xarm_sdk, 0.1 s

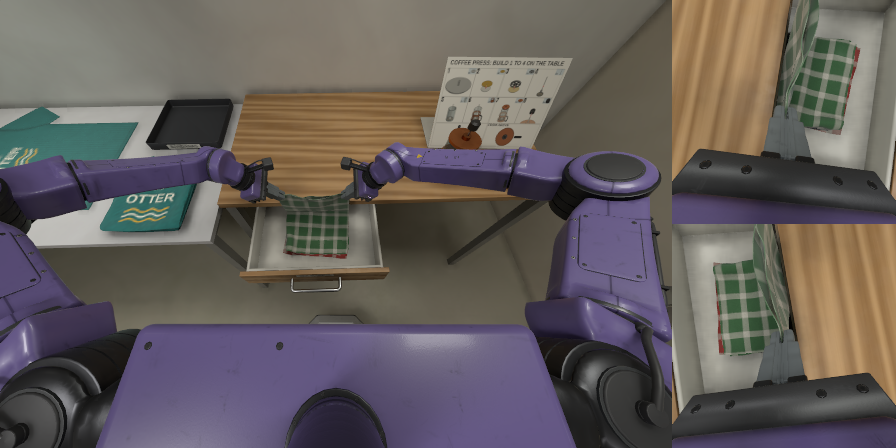R 527 -33 940, 16 51 -85, 98 2 20, 3. L 523 179 943, 19 -50 -85, -98 -3 -20, 3. Base. Head 0 62. Camera 114 0 1521, 47 0 -88, 0 -100 0
right.set_servo_cartesian([527.5, -32.8, 940.2, 166.6, -29.5, 97.9])
right.set_gripper_position(25)
left.set_servo_cartesian([522.9, 178.7, 942.8, -166.5, -29.4, -95.1])
left.set_gripper_position(23)
base.move(0.0, 0.0, 0.0)
head.move(0.1, 62.0)

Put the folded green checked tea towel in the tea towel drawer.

right.set_servo_cartesian([527.6, -32.7, 918.1, 166.6, -29.5, 97.8])
right.set_gripper_position(0)
left.set_servo_cartesian([523.0, 177.7, 918.7, -166.5, -29.3, -95.0])
left.set_gripper_position(3)
base.move(-0.1, 0.0, 0.0)
